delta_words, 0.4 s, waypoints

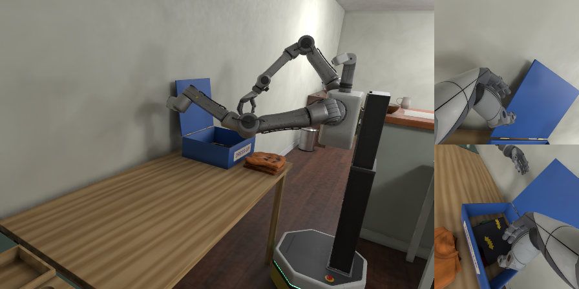R 214 362 1783, 10 99 0, -99 10 -12, 38, tips 14 24 134, 24 78 135, 6 78 135, -11 78 131. L -186 305 1643, 33 35 88, 92 10 -38, 44, tips 14 -21 134, 25 -81 136, 6 -81 135, -11 -81 131. Base. Camera 1426, 2 31 95, 100 -7 0

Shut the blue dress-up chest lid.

R right 0t500500500i500501500m500501500 L left 51 up 16 away 34 tipaway 12 ccw 19 tipright 18 close 1t500500500i500500500m500501501r500500500 B500500500
